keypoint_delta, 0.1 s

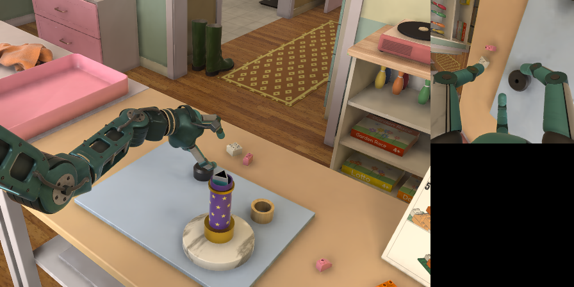R 5 670 972, 51 77 38, -61 64 -47, 74, tips 0 -46 152, 39 23 152, -39 23 152. Camera 1519, 2 56 83, 100 -3 0

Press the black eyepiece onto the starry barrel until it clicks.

R500501500502496502497502497t500500500i500500500m500500500
